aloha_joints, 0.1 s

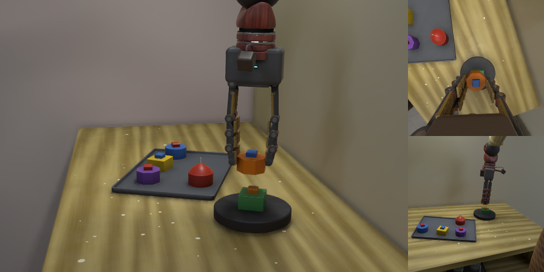R joints -3 39 25 75 1 40 -68, 695 35 979, -1 1 -100, 94 -34 -1, 47. Torso joints 388. Camera 510 -791 1228, 12 96 -25, 99 -12 0
[-0.048, 0.687, 0.442, 1.311, 0.015, 0.701, -1.182, 0.35, 0.388]

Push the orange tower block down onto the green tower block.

[-0.036, 0.705, 0.447, 1.301, 0.006, 0.684, -1.188, 0.29, 0.388]
